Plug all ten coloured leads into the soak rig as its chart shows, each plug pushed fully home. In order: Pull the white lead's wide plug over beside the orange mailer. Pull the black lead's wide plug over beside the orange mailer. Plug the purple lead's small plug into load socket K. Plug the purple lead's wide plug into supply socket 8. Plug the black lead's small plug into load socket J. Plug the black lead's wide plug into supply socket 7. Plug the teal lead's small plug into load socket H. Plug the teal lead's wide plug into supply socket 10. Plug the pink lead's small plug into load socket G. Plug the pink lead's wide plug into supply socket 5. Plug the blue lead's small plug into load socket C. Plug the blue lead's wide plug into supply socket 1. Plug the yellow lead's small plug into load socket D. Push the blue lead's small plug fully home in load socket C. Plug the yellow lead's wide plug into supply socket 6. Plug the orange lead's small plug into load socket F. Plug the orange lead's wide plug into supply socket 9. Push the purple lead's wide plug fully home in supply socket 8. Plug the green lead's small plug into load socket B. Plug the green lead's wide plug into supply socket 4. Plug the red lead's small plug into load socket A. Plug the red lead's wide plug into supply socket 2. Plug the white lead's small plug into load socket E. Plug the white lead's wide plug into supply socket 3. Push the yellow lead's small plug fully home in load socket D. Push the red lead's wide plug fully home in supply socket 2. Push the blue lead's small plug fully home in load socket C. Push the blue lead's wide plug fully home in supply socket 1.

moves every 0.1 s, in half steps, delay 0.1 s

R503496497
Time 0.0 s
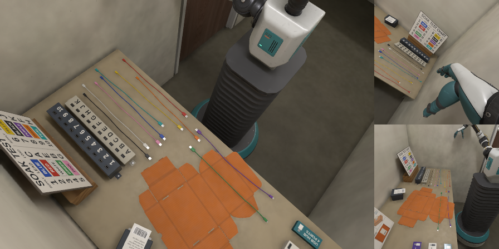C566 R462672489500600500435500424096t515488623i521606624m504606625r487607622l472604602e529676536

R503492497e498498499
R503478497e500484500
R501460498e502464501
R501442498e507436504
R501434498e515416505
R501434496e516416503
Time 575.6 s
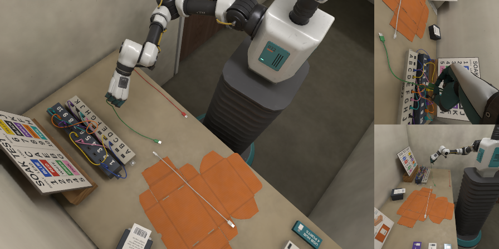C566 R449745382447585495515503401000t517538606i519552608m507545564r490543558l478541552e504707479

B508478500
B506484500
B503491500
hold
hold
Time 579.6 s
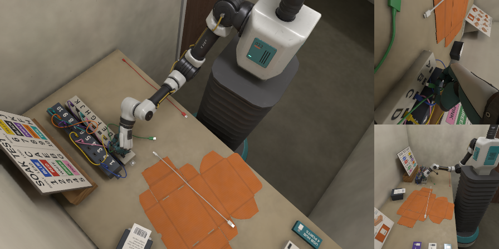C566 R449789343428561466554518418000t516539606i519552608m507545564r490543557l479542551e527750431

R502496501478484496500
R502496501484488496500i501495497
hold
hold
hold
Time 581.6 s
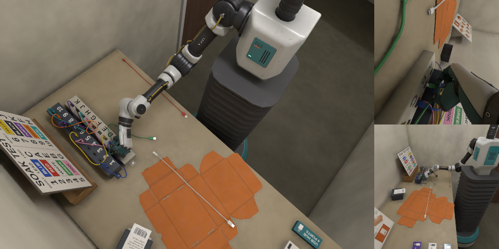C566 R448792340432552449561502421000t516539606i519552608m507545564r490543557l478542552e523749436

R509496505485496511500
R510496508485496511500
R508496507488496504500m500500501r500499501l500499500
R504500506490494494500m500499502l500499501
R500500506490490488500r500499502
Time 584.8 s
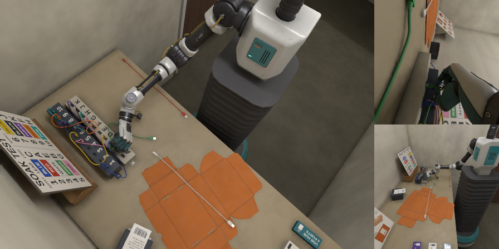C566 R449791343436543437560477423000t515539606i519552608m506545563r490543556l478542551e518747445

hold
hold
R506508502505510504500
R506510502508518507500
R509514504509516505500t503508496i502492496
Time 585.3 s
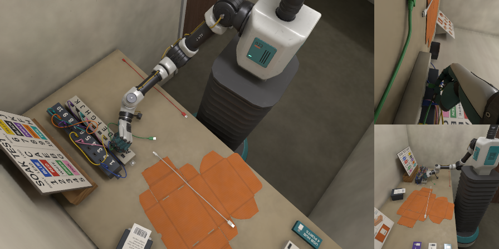C566 R449791343434543438559479422000t515539606i519552608m506545563r490543556l478542551e518747445

R508518507t503505497i501495497m500499501r500500501l500499501
R507522509t502504498m500499503r500499502l501499502
R505528510503502499500
R505526508t502505497i500494497r500499502l501499502
R506524507
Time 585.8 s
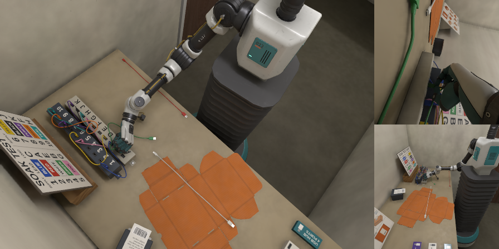C566 R449792344429543444554482418000t516539607i519553608m506544565r490542558l478541552e523749444

R506526507t502507496i501492496
R506528507
Rt503508496i502490496m500500499r500501499l500501499
hold
Rt503509495i502489495m500500498r500501498l500501498
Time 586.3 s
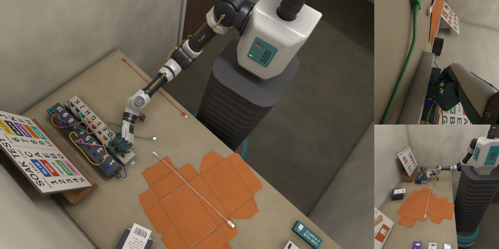C566 R449792344428542444553482417000t516540606i519554608m506544566r490542559l478540553e523749444

hold
hold
R505522504503500499500
R505514504500500500500
R505508504
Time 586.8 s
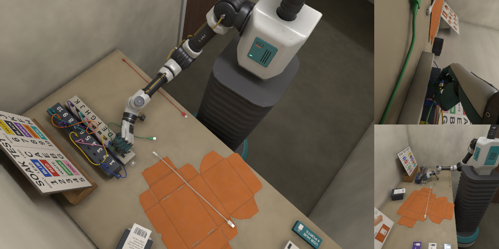C566 R449792344428542444553482417000t516540607i520554608m506544564r490542557l478541551e523749444

R503500503t502508495m500501499r500501499
R504498501t502506496i501493496m500500501r500500501l500500501
Rt501500498i499500498m500500506r500500504l501497503
R506496500t501496499i498505499m500497509r500498508l501497506
R509494504i498506500m500499508r500499505l501498507
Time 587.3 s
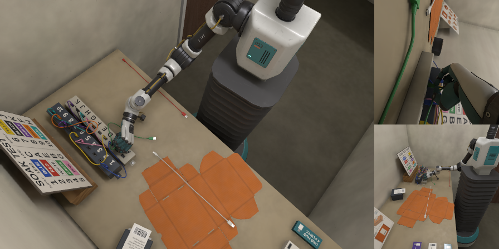C566 R449792344428542444553482417000t517539607i520553608m506544565r490542558l478541552e523749445

R511486504t501496501m500500505
R515480506499500502500m500500502r500500502
R518470509m500501502
R523464513t500498500i500501500
R527450519500500500500r500499501
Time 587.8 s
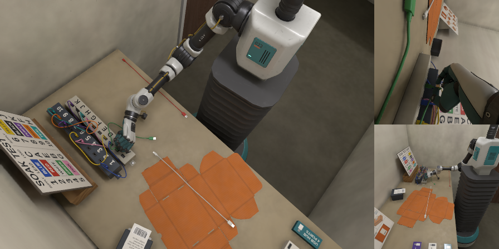C566 R452789346428542444553482417001t518535607i518559608m507543574r490541564l479539559e525750448

R534444522501500496500r500499501
R540452518504498484500
R541470509506498472500
R535490503509498465500
R532504501511498461500
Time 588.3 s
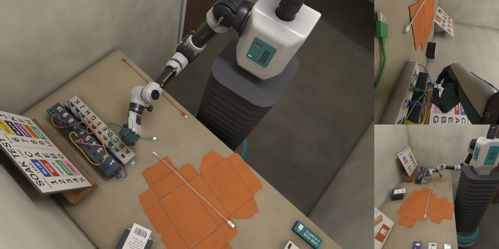C566 R459780350433549445553479418004t518534606i518560608m507544575r490540566l479539559e529751456

R530512501511498461500
R528514500511500459500
R527514502513502460500
R526514504515502461500
R528512506516502463500
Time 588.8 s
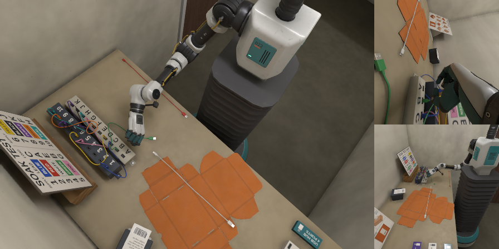C566 R467784351452572450545471415004t518534606i518560608m507544575r490540566l479539559e528750455

R527512508516504463500
R526510510516506463500
R525510512519508462500
R523508513521508463500
R523506513520510465500
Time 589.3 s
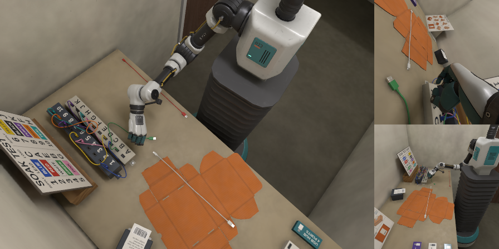C566 R473788353475589462532471410004t518534606i518560608m507544575r490540566l479539559e527750453

R522504515521510467500
R524504516521512467500
R521502517523512468500
R521502517523514468500
R519502518525514469500
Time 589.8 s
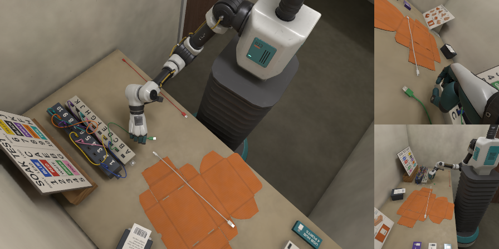C566 R479790358498598479517480404004t518534606i518560608m507544575r490540566l479539559e525750451

R518506520525516469500
R518514520524516471500
R516526519523516474500
R512542513517510483500
R507552505
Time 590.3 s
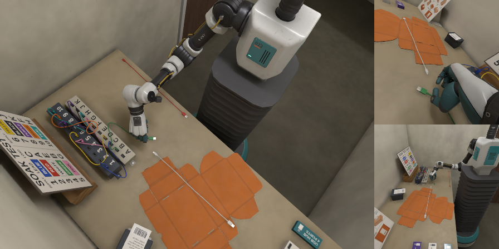C566 R484793363521598497502496400004t518534606i518560608m507544575r490540566l479539559e524750448

R504540500
hold
hold
hold
R502504501
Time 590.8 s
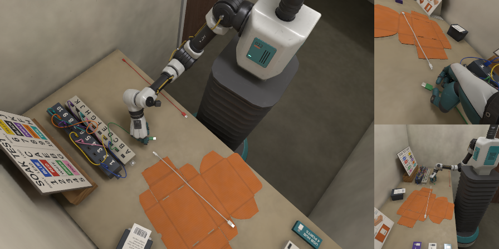C566 R485800364524597500500500400004t518534606i518560608m507544575r490540566l479539559e526750445

R503514499500502500500
R501520498
R501520498
R501518498
R501516498
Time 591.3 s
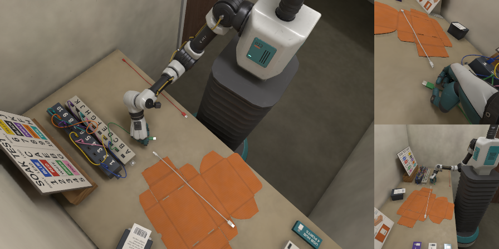C566 R485804364524597500499500400004t518534606i518560608m507544575r490540566l479539559e526751444

R501514498499502502500
R502510501
R502510501
R502508501500500500500
hold
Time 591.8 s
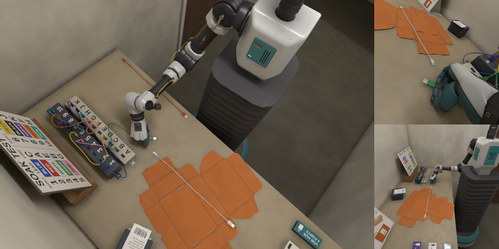C566 R484808364524597499498500400003t518534606i518560608m507544575r490540566l479539559e527751444

hold
Ri499501500
Rt499504501i500496501
hold
hold
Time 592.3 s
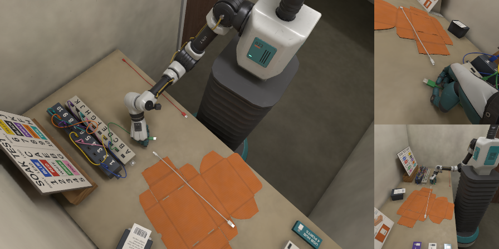C566 R484808364524597499498499400001t518535606i518559608m507544575r490540566l479539559e527751443

Rt500502500i501495500
Ri501495500
Rt500497501
Rt500500499i500498499m500500499
Rt500504498i500496497m500500497r500500498l500501498
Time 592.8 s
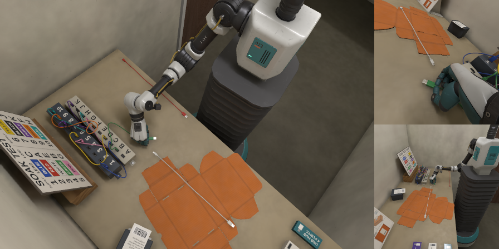C566 R484808363524597499498499400000t518537606i519553608m507544575r490540566l479539559e527751443

Rt501506498i501495497r500500497l501500497
Rt500506498m500500497
R504500501t500504499i500496499m500500497r500500497l501501497
R504494500t500502499i500497499m500500497r500500497l500500498
R503486499m500500497l500501498
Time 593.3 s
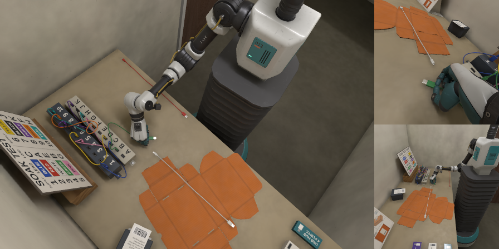C566 R484808364524597499498500400000t518538605i519553607m507544570r490540562l479539556e527751443

R503478499t500503499m500500497r500501498
R502468501m500500497l500501499
R502460501t500502499i500498499
R502452501
R502446501
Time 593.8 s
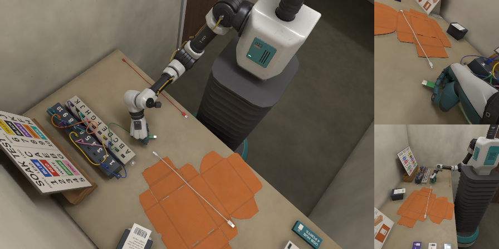C566 R484802364524597499498500400000t518537606i519553608m507544566r490541560l479540554e527751445

R503448499m500500501
R503456499
R503470499
hold
R502494501
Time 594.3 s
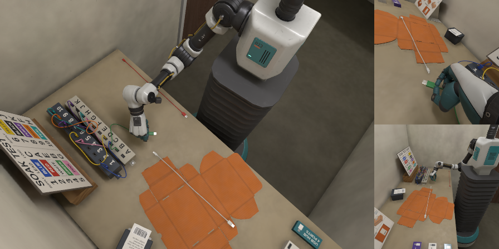C566 R485792364524597499498500400000t518537606i519553608m507544567r490541560l479540554e524750447

hold
hold
R497470497t500503499i500497499m500500499
R491442495r499501499l500500499
R485412490499498502500m500500498l500501499
R480404490496496505500t501504498i501496498r500501498
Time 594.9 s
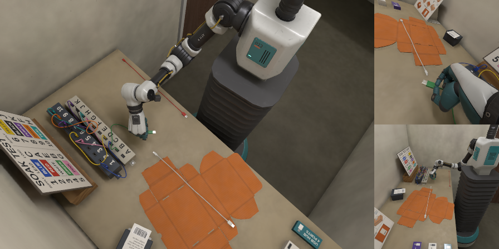C566 R483786363524597499498500400000t518537606i519553608m507544566r490542559l478540553e522749448

R473398485493488512500
R465402484490482520500l500500499
R460410482491478524500t500504498
R458422482487478527500
R458430482487476527500
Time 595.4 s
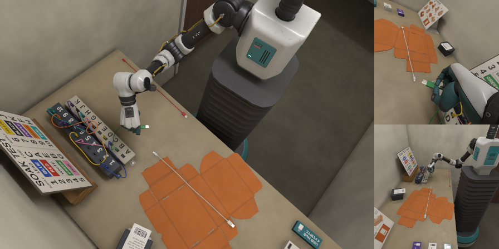C566 R475765360511599495510494401000t518537606i519552608m507544565r490542558l478541552e512743446

R460434482487476529500
R462434483489478530500
R461432485489478530500
R463428486489478530500
R464430488490478531500
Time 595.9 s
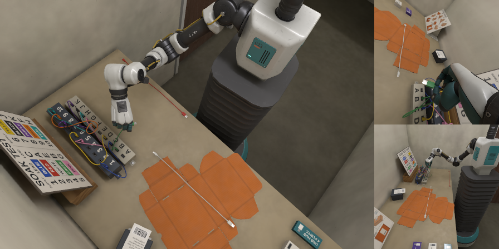C566 R464749356490598485531489405000t518537606i519552608m507544565r490542558l478541552e504737442

R466428489490478531500
R465428491490480531500
R471434493489482528500
R476442495493484525500
R486462497496490516500
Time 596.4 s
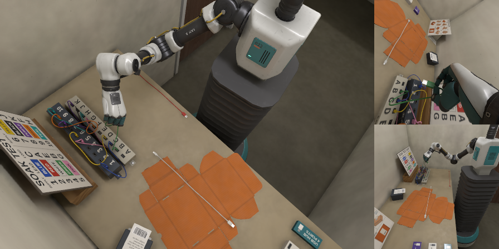C566 R455734353470592474548491413000t518537606i519552608m507544565r490542558l478541552e498731439

hold
hold
hold
hold
hold
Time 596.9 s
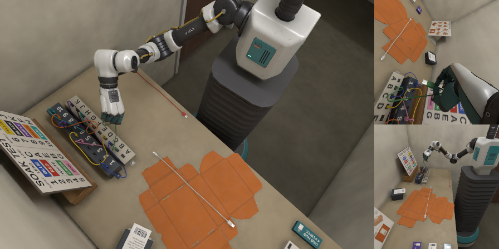C566 R453731353467590473551493414000t518537606i519552608m507544565r490542558l478541552e496729438

R504496500
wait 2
R504496500 B500498500
B499491499
B497481499
R498498506 B496472498
R494498510498500499500 B495465498
